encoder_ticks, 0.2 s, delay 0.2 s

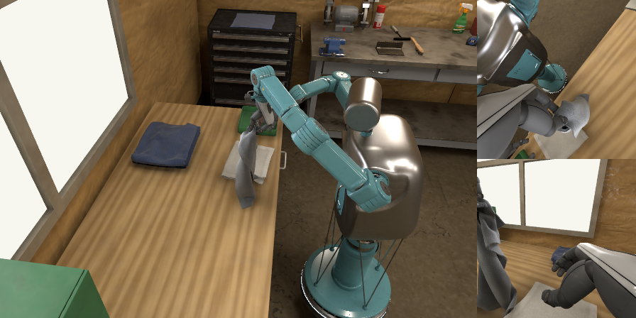R joints 107 82 -88 132 68 -34 75, 504 -205 1032, 20 65 -73, 97 -3 25, 39, tips 15 20 124, 21 74 125, 4 74 125. L joints 144 0 -104 52 133 -105 -134, 533 19 1173, 57 -10 -81, 81 -10 58, 0, tips 23 -43 123, 21 -58 126, 3 -48 122. Torso joints 212. Base. Camera 409 1161 1979, 12 -76 -64, -99 -16 1
3263,2982,1050,3551,2824,1659,2900,39,15,20,124,21,74,125,4,74,125,3681,2043,870,2642,3559,851,523,0,23,-43,123,21,-58,126,3,-48,122,212,0,0,2048

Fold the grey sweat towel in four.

3264,2983,1051,3553,2826,1658,2899,39,15,20,124,21,74,125,4,74,125,3643,1990,900,2511,3547,785,684,0,21,-77,104,19,-30,112,4,-43,119,211,0,0,2048
